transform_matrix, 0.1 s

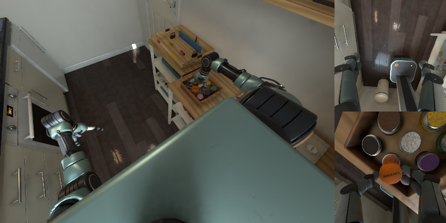R 424 -519 945, 8 7 -99, -73 -68 -11, 46, tips 0 -32 145, 12 31 146, -12 32 146. L 544 237 897, 0 0 -100, 0 -100 0, 126, tips 0 75 145, 12 -74 147, -12 -74 147. Base. Camera 106 -39 1574, 39 -28 -88, -58 -82 0
right matrix: 0.679 -0.729 0.083 0.424 -0.734 -0.676 0.068 -0.519 0.007 -0.107 -0.994 0.945; gripper: 0.046; thumb: 0.000 -0.032 0.145; index: 0.012 0.031 0.146; middle: -0.012 0.032 0.146
left matrix: 1.000 0.000 -0.002 0.544 0.000 -1.000 0.002 0.237 -0.002 -0.002 -1.000 0.897; gripper: 0.126; thumb: 0.000 0.075 0.145; index: 0.012 -0.074 0.147; middle: -0.012 -0.074 0.147
base: 0.000 0.000 0.000

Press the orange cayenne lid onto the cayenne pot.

right matrix: 0.679 -0.730 0.084 0.433 -0.735 -0.675 0.069 -0.526 0.006 -0.108 -0.994 0.932; gripper: 0.031; thumb: 0.000 -0.021 0.142; index: 0.012 0.023 0.145; middle: -0.012 0.024 0.145
left matrix: 1.000 0.000 -0.002 0.544 0.000 -1.000 0.002 0.237 -0.002 -0.002 -1.000 0.896
